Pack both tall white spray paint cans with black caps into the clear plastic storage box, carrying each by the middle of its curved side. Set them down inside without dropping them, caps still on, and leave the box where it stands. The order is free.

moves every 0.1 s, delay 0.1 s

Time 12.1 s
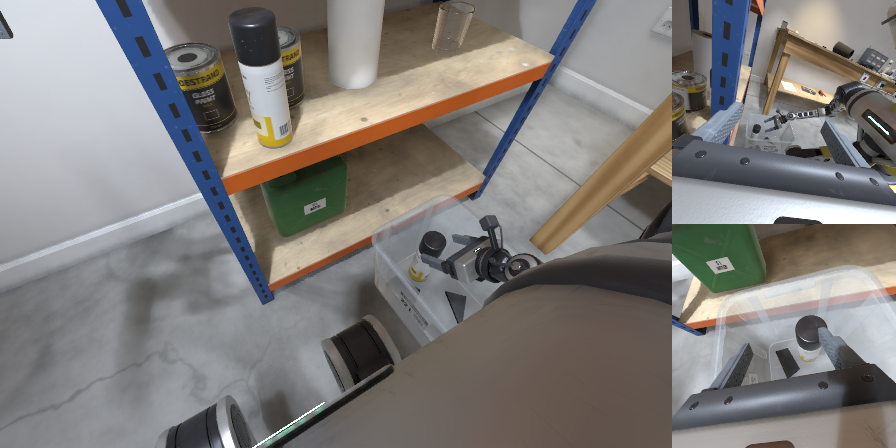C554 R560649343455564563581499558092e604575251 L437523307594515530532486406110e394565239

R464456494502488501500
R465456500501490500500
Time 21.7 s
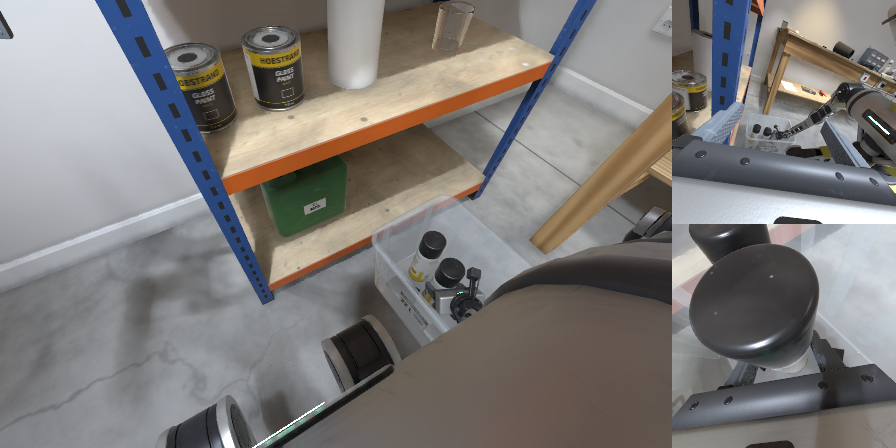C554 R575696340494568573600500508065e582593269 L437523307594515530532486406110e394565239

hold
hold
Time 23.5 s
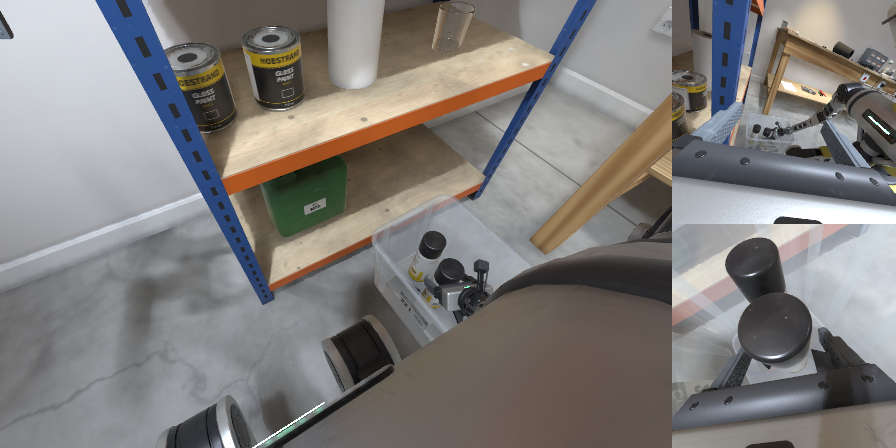C554 R574678340484568571598501521092e591587252 L437523307594515530532486406110e394565239

R502449499500487499500e511485469
R500449502501486500500e525476487
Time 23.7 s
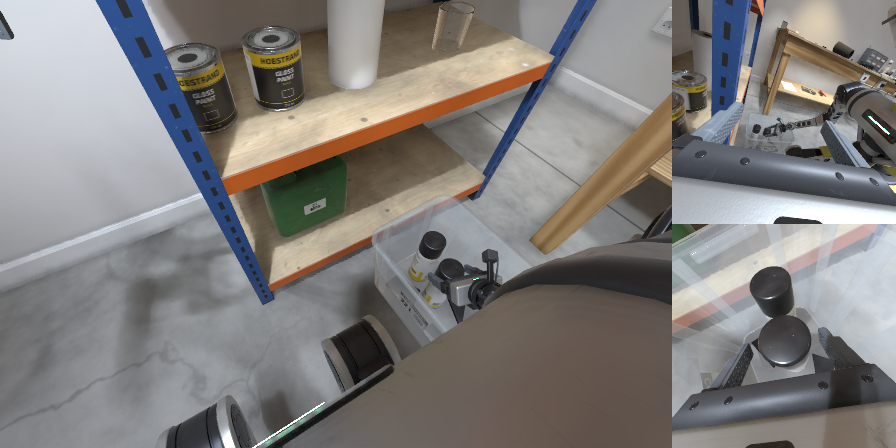C554 R575670339480569570596500528092e593585244 L437524307594515530532486406110e394565240

R499450503500486500500e532470497
R497451506499486500500
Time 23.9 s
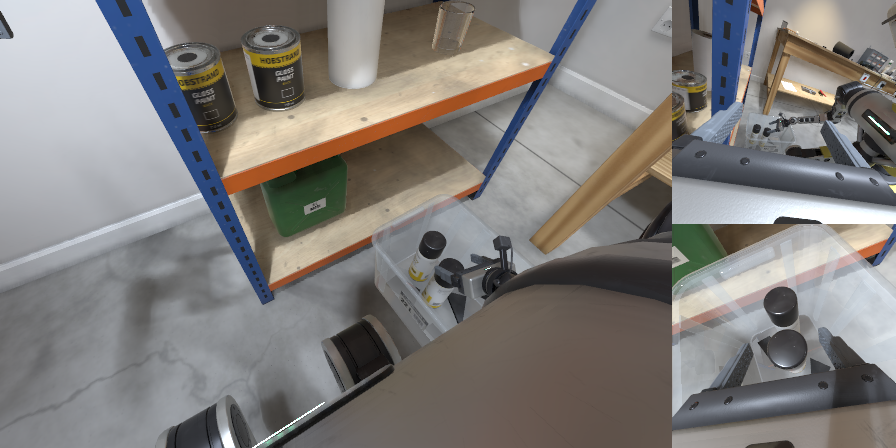C554 R575658340473568568593500538092e599578243 L437523307594515530532486406110e394565239

R497452508497486499500
R497457511496487498500
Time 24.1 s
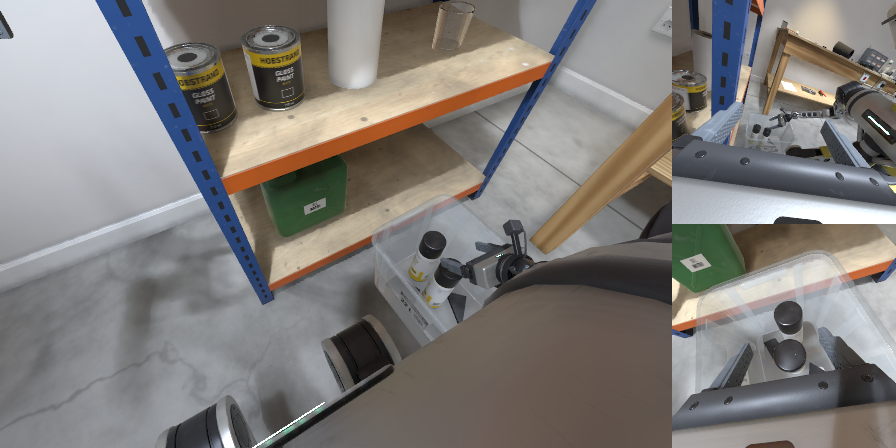C554 R574648341466570563588500547092e606571245 L437523307594515530532486406110e394565240

R497463514496489498500
R498473513496492498500
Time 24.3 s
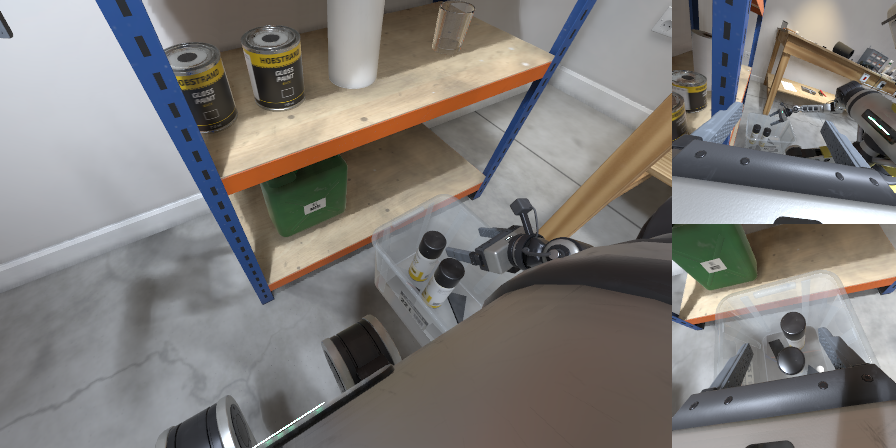C554 R574637344461573557582500557092e610566250 L437523307594515530532486406110e394565240

R498482510497495498500
R499491506499497499500
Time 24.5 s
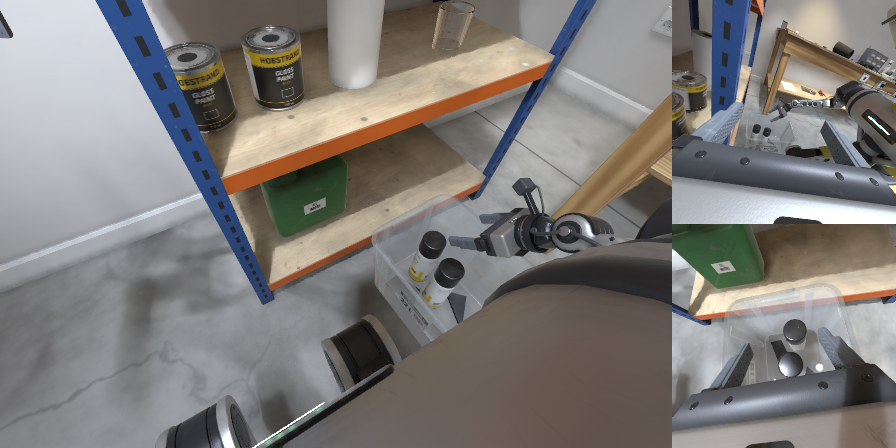C554 R573633346460574554580500560092e613564253 L437523307594515530532486406110e394565240

hold
R501500500
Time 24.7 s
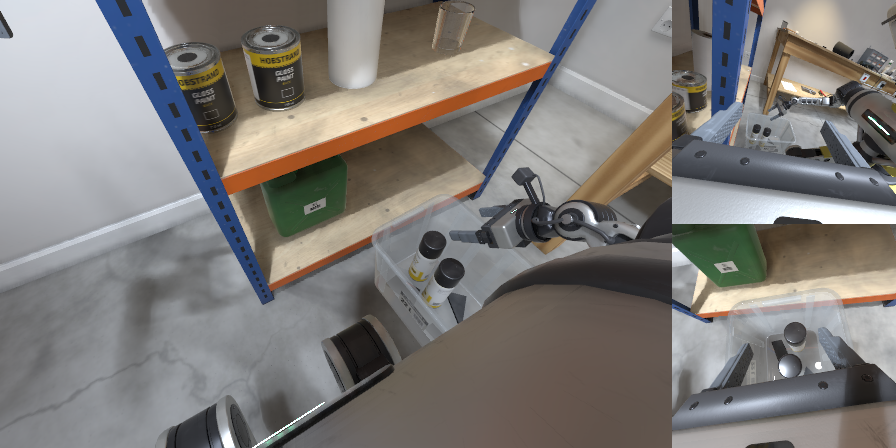C554 R573632347459575552579500561092e613563254 L437523307594515530532486406110e394565240

hold
hold
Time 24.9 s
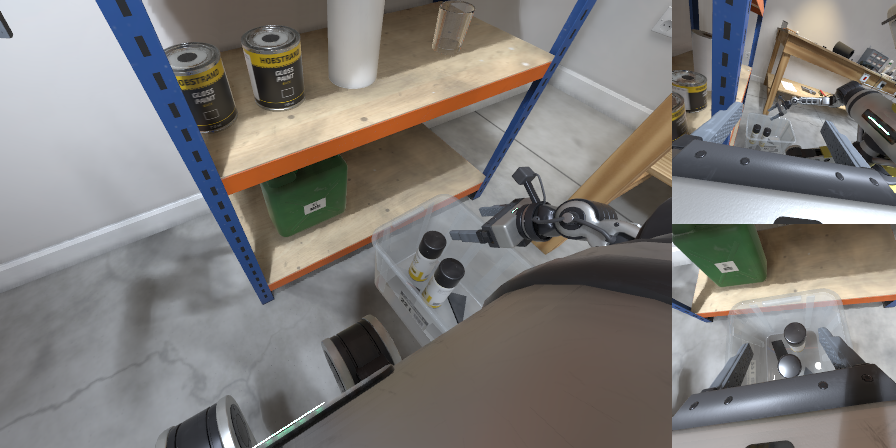C554 R573632347460575553579500561092e613563254 L437523307594515530532486406110e394565240

R500500500
hold
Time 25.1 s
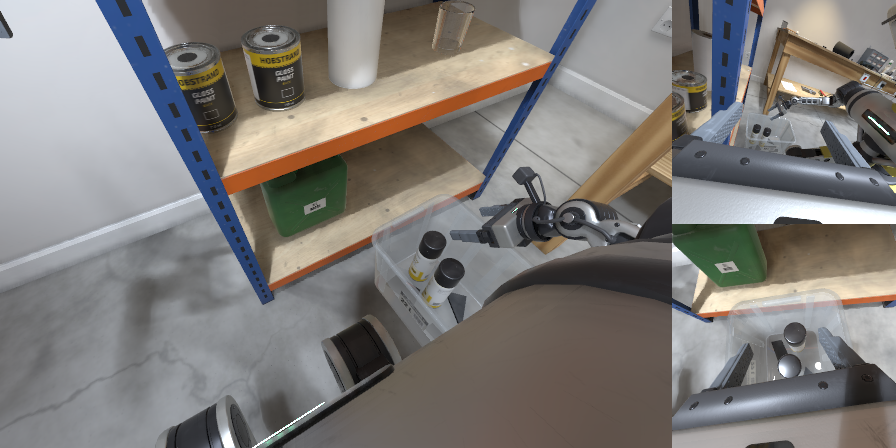C554 R573632347460575553579500561092e613563254 L437523307594515530532486406110e394565240

hold
hold
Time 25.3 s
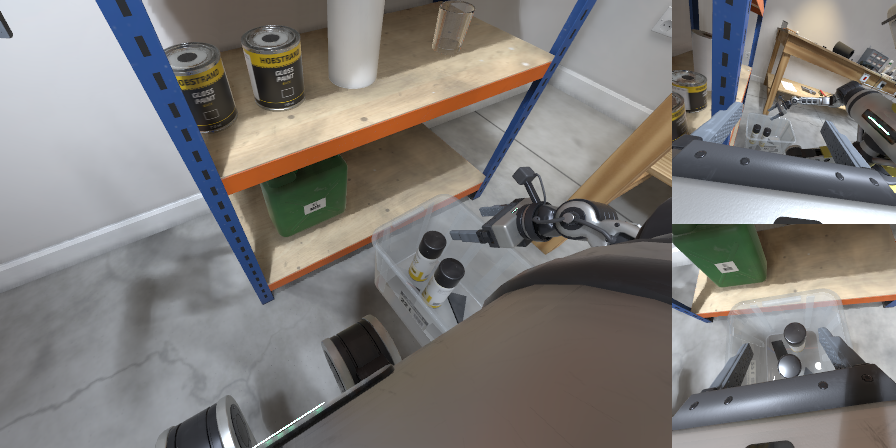C554 R573632347460575553579500561092e613563254 L437523307594515530532486406110e394565240

hold
hold
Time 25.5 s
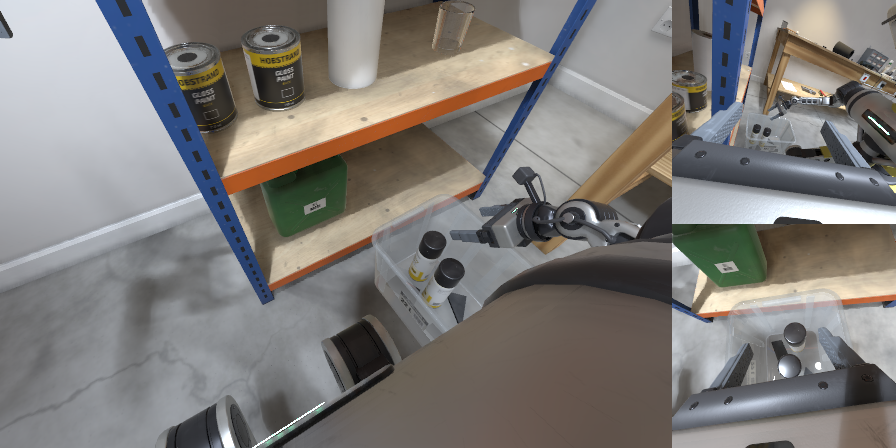C554 R573632347460575553579500561092e613563254 L437523307594515530532486406110e394565240

done
